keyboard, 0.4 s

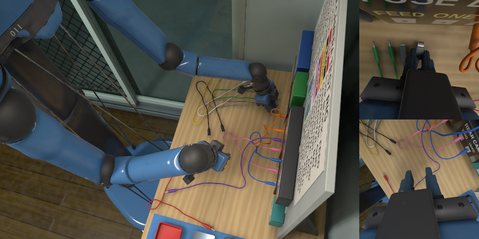R -12 912 356, 29 88 38, 79 0 -62, 28. L 203 1124 631, 31 94 -15, -43 0 -90, 15. Base. Camera 1156, -14 87 47, 99 16 0

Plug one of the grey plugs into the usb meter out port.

L> a21 r69 s8 q1 x15
